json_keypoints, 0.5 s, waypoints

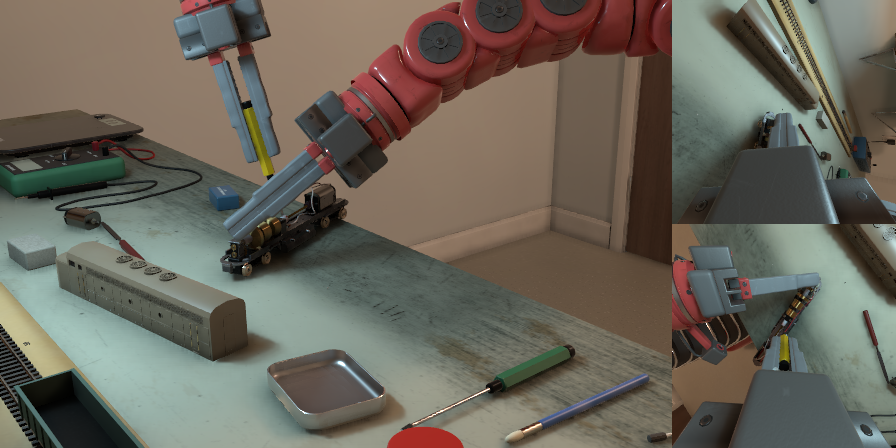R 591 -252 948, -13 27 -95, 80 -54 -26, 10. L 655 -186 899, 79 -23 -57, 43 -45 78, 0. Camera 991 447 1140, -54 -78 -32, -82 58 -3
{"right": {"points": [607.2, -284.5, 1062.3, 579.4, -244.0, 951.8, 603.3, -260.0, 944.0]}, "left": {"points": [559.9, -158.2, 967.5, 659.2, -190.1, 907.2, 650.5, -181.1, 891.6]}}

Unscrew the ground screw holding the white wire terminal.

{"right": {"points": [606.9, -282.6, 1061.7, 582.3, -245.2, 949.9, 599.1, -255.7, 944.6]}, "left": {"points": [559.8, -158.2, 965.2, 658.6, -189.9, 904.1, 649.9, -180.9, 888.5]}}
